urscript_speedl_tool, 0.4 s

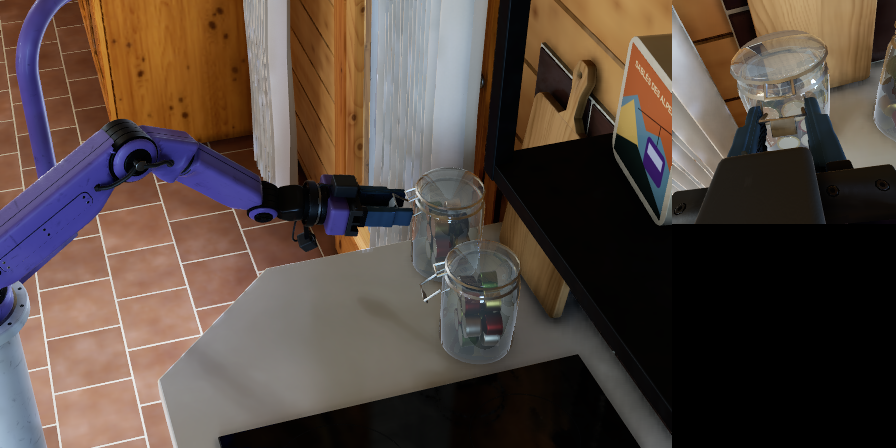R 95 1052 1379, 97 18 17, 18 0 -98, 38. Camera 1173, 0 62 79, 100 0 0

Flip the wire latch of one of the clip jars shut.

speedl(in_tool([0.013, 0.002, 0.001, -0.02, -0.72, 0.00]), a=5)
rq_move(181)
